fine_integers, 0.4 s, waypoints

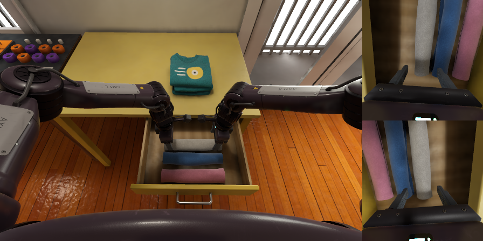R 484 -147 736, 0 10 -99, 100 0 0, 76. L 484 46 736, 0 -11 -99, -100 0 0, 76. Base. Head 0 56. Camera 128 -1 1420, 55 0 -83, 0 -100 0
48377,-14726,73619,-21701,-21693,-1172,7645,48368,4631,73629,21702,-21632,1160,7580,0,0,0,-4,9786

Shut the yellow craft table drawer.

48227,-14764,73942,-21701,-21674,-1119,7645,48281,4583,73944,21713,-21627,1159,7580,10,13,2,-4,9783
